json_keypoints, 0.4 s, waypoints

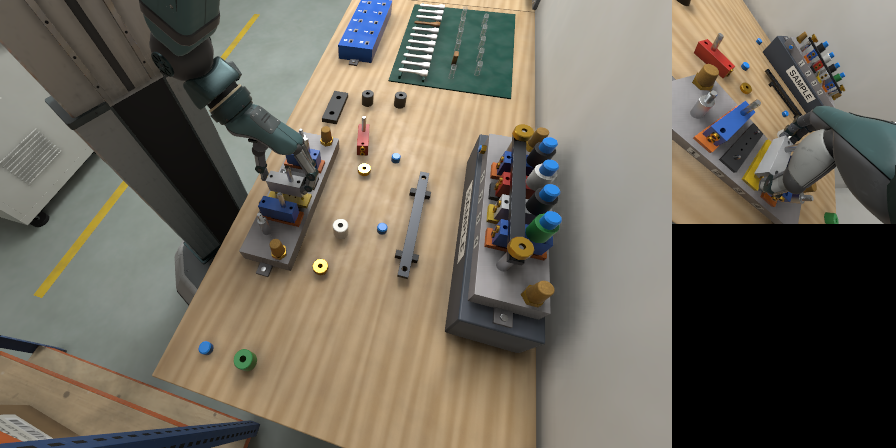R 357 69 82, 8 -17 -98, 90 44 0, 62, tips 15 8 125, 21 85 125, 4 85 125. Base. Camera 679 -115 524, -37 34 -86, 73 68 -5
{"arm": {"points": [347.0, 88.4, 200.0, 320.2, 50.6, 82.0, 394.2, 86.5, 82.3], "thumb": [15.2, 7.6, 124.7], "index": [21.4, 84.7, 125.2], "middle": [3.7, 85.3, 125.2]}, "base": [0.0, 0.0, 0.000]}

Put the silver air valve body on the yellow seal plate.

{"arm": {"points": [347.9, 87.0, 198.9, 327.8, 52.3, 80.8, 388.5, 81.9, 81.1], "thumb": [15.3, 21.0, 123.4], "index": [21.2, 76.5, 124.8], "middle": [3.8, 80.0, 124.5]}}
